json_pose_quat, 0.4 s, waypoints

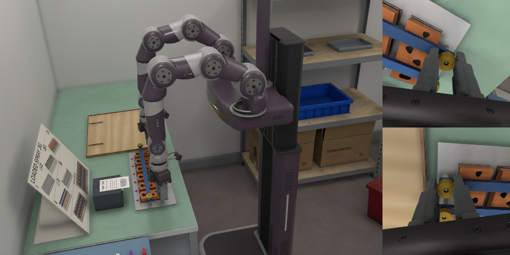R 403 -200 52, -1 0 -100, -24 97 1, 23. L 404 194 53, 0 0 -100, -29 96 0, 23. Base. Camera 499 1472 1031, -15 -86 -48, -98 20 -5
{"right": {"position": [0.403, -0.200, 0.052], "rotation": [0.005, 0.122, -0.993, -0.002], "gripper": 0.023}, "left": {"position": [0.404, 0.194, 0.053], "rotation": [0.001, -0.148, 0.989, 0.001], "gripper": 0.023}, "base": [0.000, 0.000, 0.000]}

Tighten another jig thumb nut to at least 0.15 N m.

{"right": {"position": [0.403, -0.199, 0.052], "rotation": [0.005, -0.316, -0.949, 0.002], "gripper": 0.013}, "left": {"rotation": [0.000, 0.288, 0.958, 0.000], "gripper": 0.013}}
